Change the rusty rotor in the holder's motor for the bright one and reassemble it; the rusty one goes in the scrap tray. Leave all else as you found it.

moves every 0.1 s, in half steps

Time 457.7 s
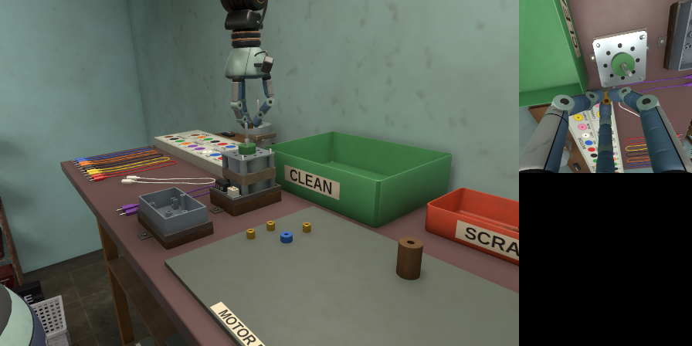C518 R495535446499600499400499506008t500489646i511507646m489506646e455438378

R500522500
hold
hold
hold
R500502500
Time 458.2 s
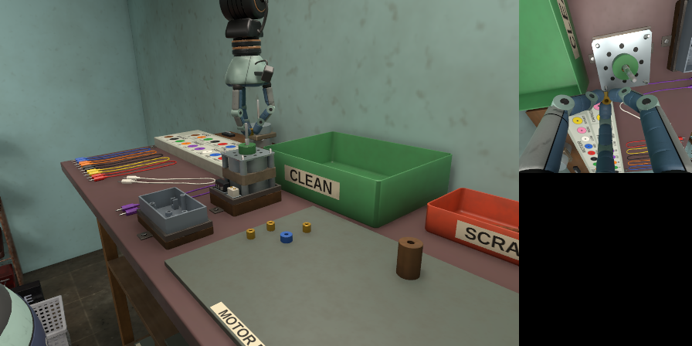C518 R495538446500600500400500507008t500489646i511507646m489506646e455438378

R503506499
R503510499
R500512500
R500512500
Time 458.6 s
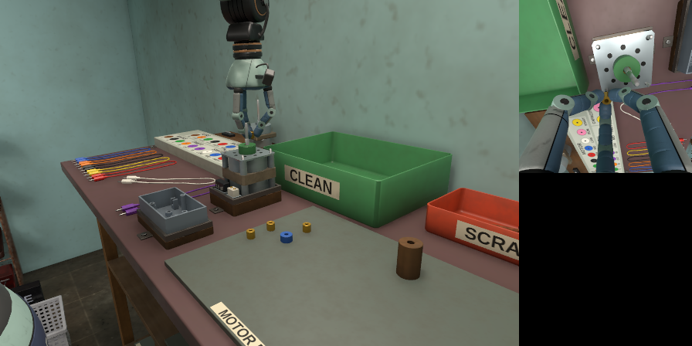C518 R496540446499600500400499507008t500489646i511507646m489506646e456439379

R500510500
R500510500
R500510500i487492492m512496494
R500512500
